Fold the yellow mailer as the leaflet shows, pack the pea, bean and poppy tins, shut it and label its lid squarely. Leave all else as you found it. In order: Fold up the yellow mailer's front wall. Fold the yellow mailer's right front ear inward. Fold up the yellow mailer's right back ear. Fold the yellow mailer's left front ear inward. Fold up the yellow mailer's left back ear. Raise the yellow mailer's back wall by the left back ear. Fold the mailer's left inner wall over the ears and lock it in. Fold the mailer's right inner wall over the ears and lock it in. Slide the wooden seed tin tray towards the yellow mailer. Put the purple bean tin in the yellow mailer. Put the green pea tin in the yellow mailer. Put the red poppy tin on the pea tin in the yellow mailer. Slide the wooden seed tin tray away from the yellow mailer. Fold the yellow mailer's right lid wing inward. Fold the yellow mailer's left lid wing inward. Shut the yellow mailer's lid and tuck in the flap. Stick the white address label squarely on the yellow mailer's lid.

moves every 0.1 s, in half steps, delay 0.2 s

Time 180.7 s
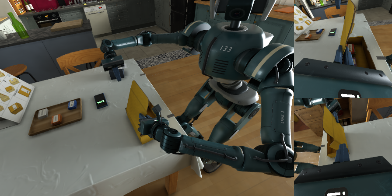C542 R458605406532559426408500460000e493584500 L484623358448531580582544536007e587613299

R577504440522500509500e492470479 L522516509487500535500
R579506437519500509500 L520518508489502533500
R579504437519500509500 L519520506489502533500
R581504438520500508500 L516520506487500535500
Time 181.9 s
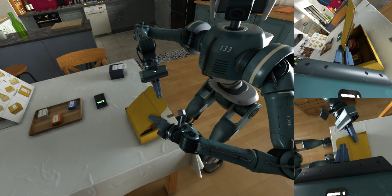C542 R509609368517591461408500460000e488565464 L493631361436520574550584522007e600624302

R519554509499500501500e497514506 L501502501500500506500
R520554508495500512500e499506507 L501502501499500507500
R513556506491500522500 L501498501500500506500
R504556504490500529500 L500496503502500504500
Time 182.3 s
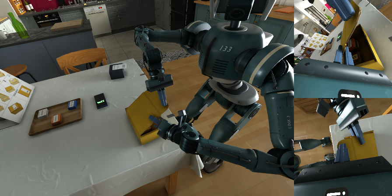C542 R512621369515591460408498460000e488569465 L493632362436519574549585520007e601625302

R496550499487500532500 L500496503502500504500
R488544495486500533500 L500496500
R481540494487500532500
R477534493487500532500
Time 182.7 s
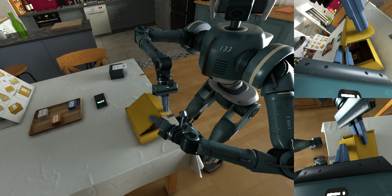C542 R512631369495587451412473462000e487570465 L493633362435518574546587518007e601626303

R474530490490500529500
R470522489495500517500
R470514489
R471510490e500500497 L503500503501500501500
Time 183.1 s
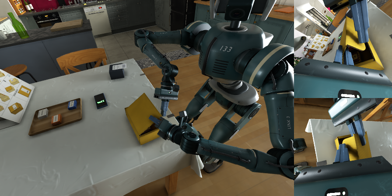C542 R508637367477579443420451465000e487574464 L493632362435518574546587519007e601626303

R477510493e500498497 L506504503500502506500
R487512496499502501500 L507512504496502513500
R499516501 L509518505494500519500e515524513
R509516505 L510520504494500522500e518526516
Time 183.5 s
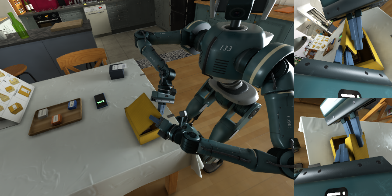C542 R503639366476579443421450465000e487575463 L493632362434517574543588518007e602627304

R515512508 L509520502494502522500
R519500509 L507522501494500519500
R519492509 L506522503494500516500
L506516503495500509500
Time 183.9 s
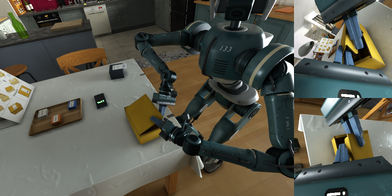C542 R506642367476579443420450465000e487577463 L495635362432510573529595513007e605632308

hold
R499498499
hold
R500492500
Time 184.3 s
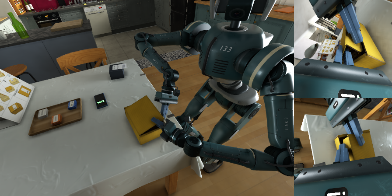C542 R508641368476579443420450466000e487577463 L495637362431509572524597511007e606634309

R501472501 L501504501501502496500
R496454504503500500500 L501502501503502494500
R479460511510502498500
R463472517517506494500
R446480527522510491500e505460515
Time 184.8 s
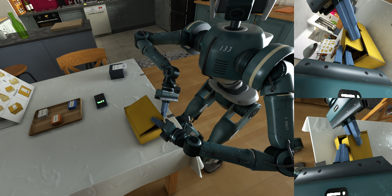C542 R508636369477580445420452464000e487571464 L495636362432509572526596512007e605633308

R438482530524510492500e505464515 L510512501499504499500
R432482527522512493500
R436486523521512492500
R455500516518508486500
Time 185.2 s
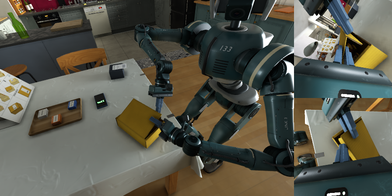C542 R501633375483591461415467460000e488565467 L493635361429508570525595515008e605633309

R491518513516502479500 L504506501496504499511
R499514507509502487500
hold
L499498499499500499500
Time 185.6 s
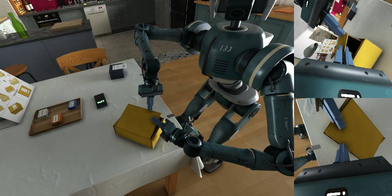C542 R493633378492596474410482460000e488566466 L495637363432509573526596513015e606634309

R500502500500500500500 L501498496
L513496482500500497500
L524494468501500496500
L522490449
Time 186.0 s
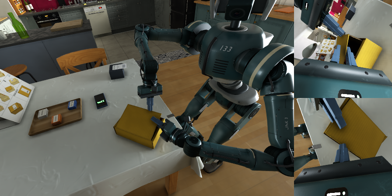C542 R493634378493596474410483461000e488567466 L496637362432510573527596512018e607632308

R500504500 L520486431e526480483
R503514503 L526480418e533474479
R506522503 L532482421500500497500e536478484
R507528501 L519486447498494485500e523474483
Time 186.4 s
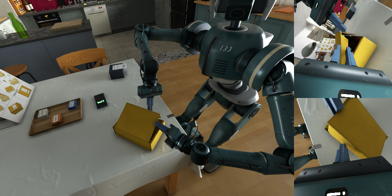C542 R493634378493596474410483461000e488567466 L501634349432511573528595512017e614628304

R506530503 L503492476496490472500
R506528503 L498494487494488468500
R503522500 L499496489494488468500
R501518499 L499496486494488468500
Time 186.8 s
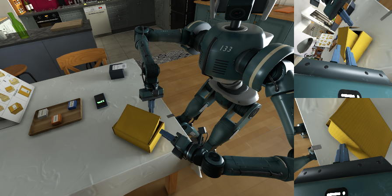C542 R495640379493596474410483461000e487570466 L504630339431522569541590512017e617619298

R500516500 L499494486494488468500
R500510500 L502494486494488468500
R500502500 L501494484494486468500
R500484500e501486501 L501494484493486466500
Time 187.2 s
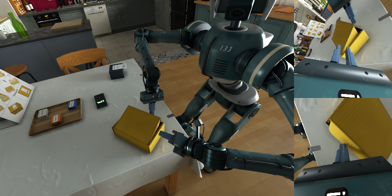C542 R495644379493596474410483461000e487572465 L504629336432541561561578514017e615609293

R496464507e503474511 L502494486493488466500
R486450533 L504494484494488468500
R473444559500500500510 L502494486494486468503
R464452570500500497506 L502492486494486468500
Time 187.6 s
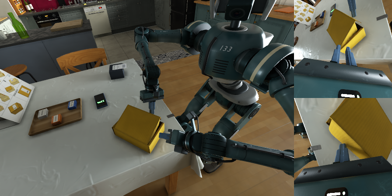C542 R495639380493596474410483460000e488567469 L505628332440560552577562518017e610604291

R458462573498500493508 L502492486494488468500
R452474573498498490500e514504580 L504494484494488468500
R447482576497498489505e518506576 L504492484494486468500
R445488575497500489500 L504492484494486468500
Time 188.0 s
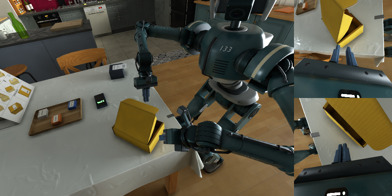C542 R486629396496596473409485461006e490566488 L506626329452576544588542524020e602601291

R444488576498500487504 L505490486494488468500
R445488575498500487500 L504490487494488468500
R444486576498500487505 L505490486493488466500
R445486577498498487500e519506539 L505492486493488466500
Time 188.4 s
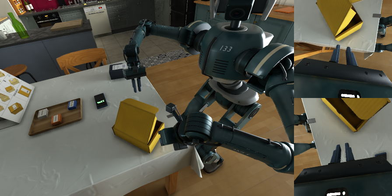C542 R474626413505595471408493460015e494570502 L507624326468587537592520532020e593597291

R451488569497498489500e514502526 L505492488494488471500
R472492539 L504494493
L500498497498498496500
L501500499
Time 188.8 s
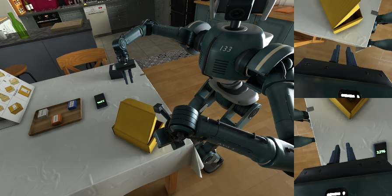C542 R463623428514594468408500460020e497571508 L508622323486594532592501540020e585594293

hold
hold
R501500496500504500497 L496500502500498500496
R506496478496514499500 L485502508500490500500
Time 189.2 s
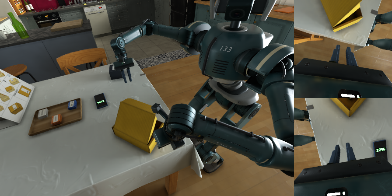C542 R462623428514594469409500460020e497571508 L508622323486594531592500540020e585594293

R514492461492526500500 L472502515500480500495
R518490454489532501500 L466502520500474500500
R516488453489534501495 L466500520501474501497
R516488453489534501500 L466500520501474501500
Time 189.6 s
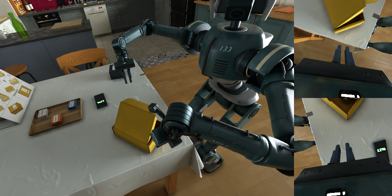C542 R465622422509593463404498473017e497571508 L504622325483594529587500550013e581595295

R519488452489532501500 L464502519500474500500
R518488454489532501500 L465502517499474501500
R516490453489534501496e495484487 L467500518499474501497e476494511
R516490453489534501500e495480485 L466500520500474500500e475492512
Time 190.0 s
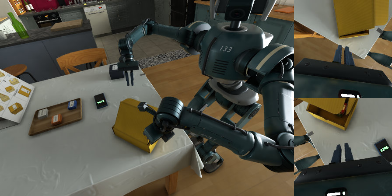C542 R468619412498589455400497498012e497569507 L496622330478594526575500566010e575595297

R516488455489534501500 L466502520500474500495
R516488455489532501500 L466504520501474501500
R515488457489532501494 L464504521501476501500
R516490455489532501500 L459508530500484500500
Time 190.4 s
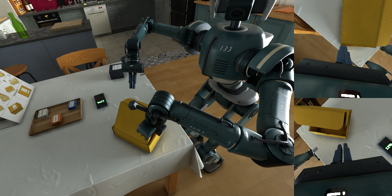C542 R472617402485585450403497524006e495565502 L488623334473594520560500580000e570594300

R518492454489532501500 L454512542
R525498449492526500500 L453514546
R537506442493518499500e484484437 L451516548
R548518433496510499500 L448516550
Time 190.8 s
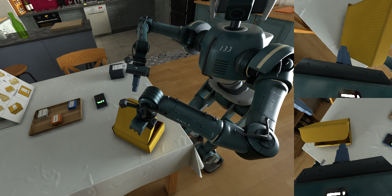C542 R476615392472581449411499547000e492563493 L479625341471594518552500585000e560595308

R549522434 L453516546
R531516458 L470510530
R509504487
hold
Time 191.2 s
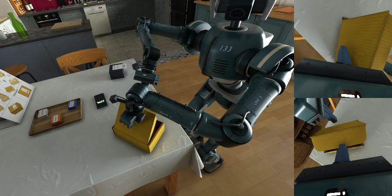C542 R486619378469580449414500552000e489562479 L468629351471594518552500585000e551595316

R500500500
L501502501
R501502501 L506510508
R503504506 L511518515
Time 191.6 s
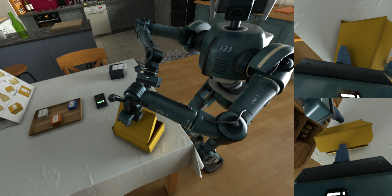C542 R486619377469580449415500552000e489562479 L468629351471594518552500585000e552595316

R506520511 L509518517
R508536515 L508512512
R506552511 L506512511
R503558506e495524493 L505514510
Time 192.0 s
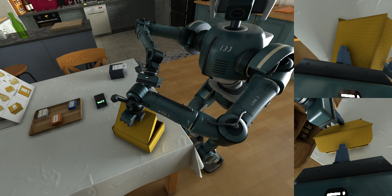C542 R487622379469580449415500552000e489564480 L470632354471594518552500585000e552597316

R498550496 L503510506
R491534486
R489524482 L501504501
R488520484
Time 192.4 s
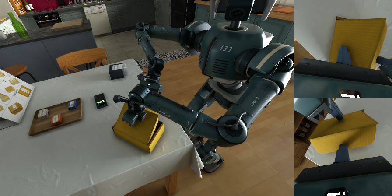C542 R488633379469580448414500552000e488569478 L470634356471594518552500585000e553598316

R489514482 L500504503
R491510483 L500504503
R492508488 L502504504
R494506492 L503504506
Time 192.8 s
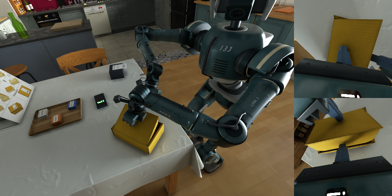C542 R485636375469580449415500552000e487571474 L470634356471594517552500585000e553598316

R494504495
hold
L501502501
hold
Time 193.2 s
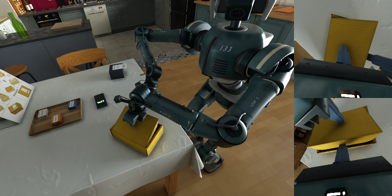C542 R484638374469580449414500552000e487572473 L471635356471594517552501585000e553599316

R499500499
R500506500 L503506503
R501512501 L502510504
R500512503 L502512504
R502510507 L502510504
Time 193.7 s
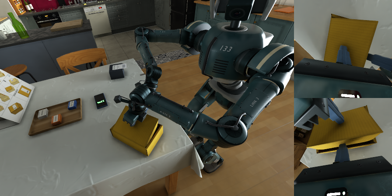C542 R485639374469580449414500552000e487573473 L471635357471594517552500585000e553599316

R511504518 L502512504
R520494532 L502512504
R524482539 L503512503
R523472537e507478531 L503514503
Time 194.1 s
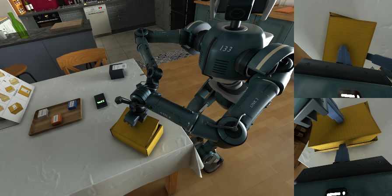C542 R487640377469580449414500552000e487574477 L471638357471594518552500585000e553600316

R523464534 L501516501
R520460529 L501516501
R514466521 L501518501
R508476512 L500518500
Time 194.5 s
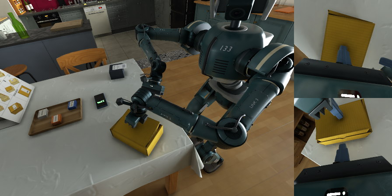C542 R492633385469580448415500552000e489569485 L472640358471594518552500585000e554602316

R503488506 L500514500
L500512500
L500510500
hold
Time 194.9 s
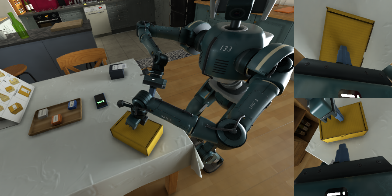C542 R493629388469580448414500552000e489567487 L472643358471594518552500585000e554603317

hold
R472472515 L507474493500498500500e502482489
R448444534501500501510 L518446481500496500500
R440448551503498506507 L538448459500492500500
R441472562508498510509 L561476439500490500500
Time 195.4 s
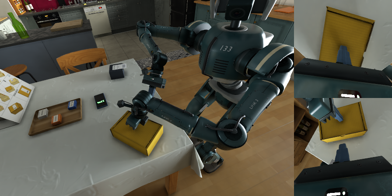C542 R489625390469580449415500552000e492564493 L473639357471594517552500586000e555600314

R435488571509496514500e530498565 L568490429500488500500
R434496578511496515504e533502565 L570492429501488499500
R434500581511496515500e534508564 L572492427501488499500
R436502579512496516504 L572492427500488500500
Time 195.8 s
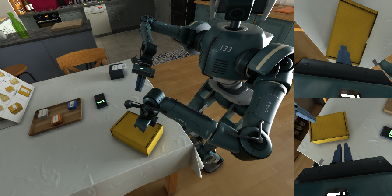C542 R475619404464580452414490549012e498564507 L486634344469594515544500590000e570600302

R436500577512496516500 L569492430500488500500
R436500579513496515505 L570492429500488497500
R436500579513496515500 L570492429500488497500
R436500579512494516504 L570492429500488500500e590476476
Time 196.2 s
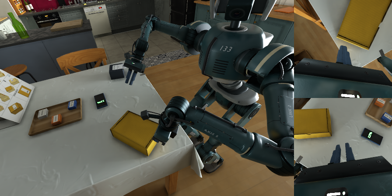C542 R460619422456579457414476545020e505568519 L502631328468594512536500593000e589598293

R436500579511494515500 L569494430500488500500e590470482
R436500579511496515505 L569492430500488497500
R434500578512496516500 L570492429500488497500
R440500572512496516500 L572492427500488500500
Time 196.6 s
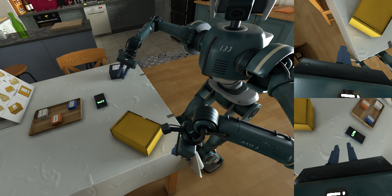C542 R446619440449577462416463538029e512572527 L518630313467594509527500596000e609592288

R465498544 L570492429500488500500
R489498515 L565494435501490499500
L541498459501494499500
hold
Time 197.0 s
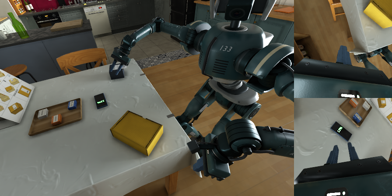C542 R436619452443574465418453534030e515574530 L534627297466594506518500598000e628585290

L500500500
hold
R500500500501500501500
hold
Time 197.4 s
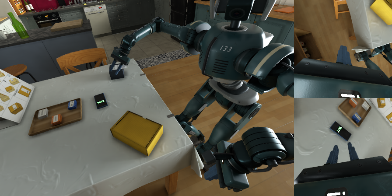C542 R436619452443574465418453534030e515574530 L537627294466594506516499599000e630584290

B500500496
B500498484
B499496468
B499494454
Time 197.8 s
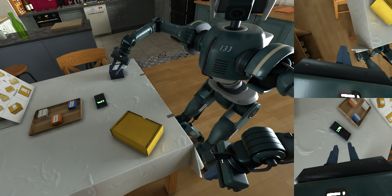C542 R436619453442574466419452534030e517574531 L536627294467594506517499599000e627584290

B499492443
B498492436
B498492433
B498492436
